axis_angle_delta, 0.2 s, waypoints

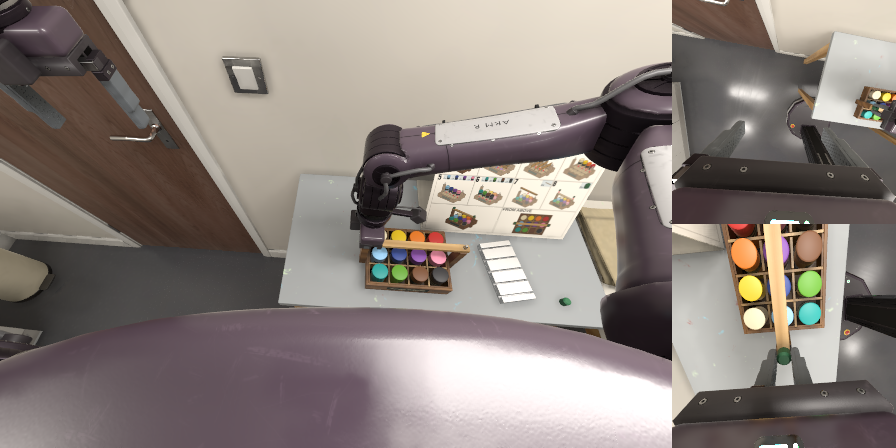R 386 -75 138, 1 0 -100, -100 7 -1, 19. L 419 334 473, 0 0 -100, 0 -100 0, 110. Base. Head 0 62. Camera 117 1 727, 47 0 -88, 0 -100 0

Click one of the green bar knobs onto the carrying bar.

right position: 0.0 0.0 -0.9; rotation: -0.75 0.64 -0.15 0.6; gripper: 0.0
left position: 0.1 0.0 0.0; rotation: 0.70 0.70 -0.15 0.1
base: 0.0 0.0 0.0
head: 0.1 -0.1
